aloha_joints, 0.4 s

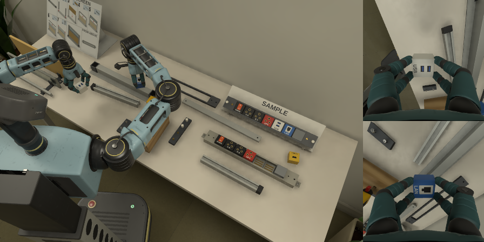R joints 92 37 -89 78 -89 93 -154, 557 -201 881, 0 0 -100, 97 25 0, 37, tips 19 -25 130, 19 28 131, -19 27 131, -19 -26 130. L joints 93 24 -91 82 -87 91 18, 518 79 880, 0 0 -100, 76 -65 0, 37, tips 19 26 130, 19 -27 131, -19 -27 131, -19 26 130. Torso joints 591. Base. Camera -320 -490 1902, 54 6 -84, 6 -100 -3
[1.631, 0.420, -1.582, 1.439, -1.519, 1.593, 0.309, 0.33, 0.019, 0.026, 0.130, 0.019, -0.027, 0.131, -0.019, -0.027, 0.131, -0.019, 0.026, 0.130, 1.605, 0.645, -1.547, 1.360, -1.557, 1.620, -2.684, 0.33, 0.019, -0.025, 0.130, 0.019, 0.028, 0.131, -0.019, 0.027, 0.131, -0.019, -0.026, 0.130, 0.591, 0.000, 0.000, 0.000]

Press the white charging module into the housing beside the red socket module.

[1.632, 0.414, -1.582, 1.434, -1.519, 1.594, 0.311, 0.19, 0.019, -0.008, 0.114, 0.019, 0.024, 0.098, -0.019, 0.024, 0.097, -0.019, -0.023, 0.098, 1.604, 0.651, -1.546, 1.364, -1.556, 1.618, -2.686, 0.20, 0.019, 0.008, 0.113, 0.019, -0.023, 0.098, -0.019, -0.024, 0.097, -0.019, 0.022, 0.099, 0.591, 0.008, -0.039, -0.069]
